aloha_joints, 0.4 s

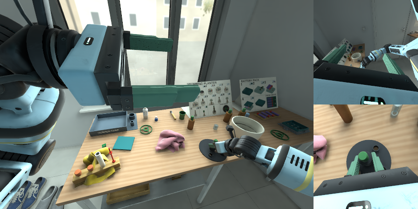R joints 73 60 -66 101 -135 47 38, 597 -335 41, 64 12 -76, 19 -98 0, 35. L joints 98 21 -29 130 -103 63 2, 358 -25 533, 20 -98 -7, -91 -16 -38, 110. Torso joints 430. Base. Camera 191 0 563, 86 0 -52, 0 -100 0
[1.708, 0.363, -0.512, 2.268, -1.789, 1.093, 0.042, 1.00, 1.281, 1.052, -1.145, 1.770, -2.360, 0.827, 0.669, 0.32, 0.430, 0.000, 0.000, 0.000]

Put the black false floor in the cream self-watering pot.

[1.708, 0.363, -0.512, 2.268, -1.789, 1.093, 0.042, 1.00, 1.357, 1.081, -1.085, 1.833, -2.304, 0.977, 0.707, 0.23, 0.430, 0.000, 0.000, 0.000]
